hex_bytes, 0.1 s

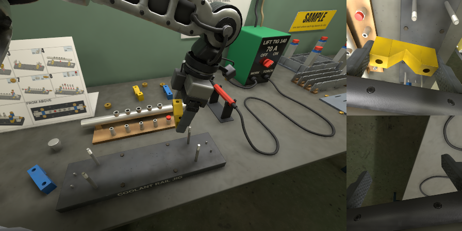R 400 185 147, 7 100 6, -66 0 75, 110. L 14 249 277, -30 95 -3, 11 0 -99, 88. Base. Head 14 42. Camera 401, 0 68 74, 100 0 0

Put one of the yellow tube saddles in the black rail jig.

80080080080080080000086C88F80E7C78047734AF800800800800800
